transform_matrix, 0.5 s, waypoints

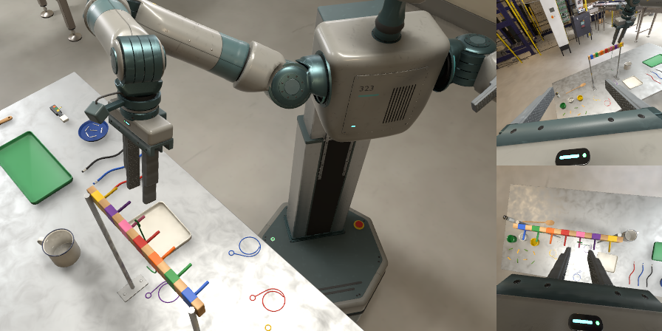R 364 -593 1375, 25 -17 -95, -82 -55 -12, 42. L 480 15 1548, 32 -82 -47, -94 -31 -10, 128. Camera 889 -480 2076, -61 11 -79, 18 98 0
right matrix: 0.505 -0.825 0.254 0.364 -0.816 -0.552 -0.171 -0.593 0.281 -0.121 -0.952 1.375; gripper: 0.042
left matrix: 0.061 -0.944 0.324 0.480 -0.478 -0.312 -0.821 0.015 0.876 -0.105 -0.470 1.548; gripper: 0.128

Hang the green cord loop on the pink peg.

right matrix: 0.504 -0.825 0.256 0.345 -0.817 -0.551 -0.169 -0.573 0.281 -0.124 -0.952 1.409
left matrix: 0.060 -0.944 0.324 0.480 -0.477 -0.312 -0.822 0.015 0.877 -0.105 -0.469 1.548
